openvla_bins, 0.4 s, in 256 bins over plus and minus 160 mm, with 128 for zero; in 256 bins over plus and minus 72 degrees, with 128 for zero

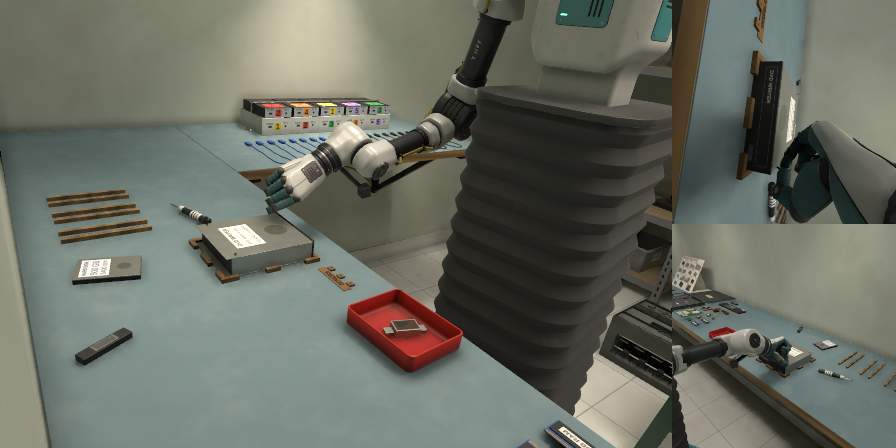R -140 -30 985, -80 49 34, -20 32 -93, 0, tips 18 38 106, 19 53 108, 7 43 69, -10 40 61, -20 38 55. Base. Camera 1226, 9 -91 -40

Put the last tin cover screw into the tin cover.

129 125 128 129 131 138 0 128 128 128 128 128 128 128 128 128 128 128 128 128 128 128 128 128 128
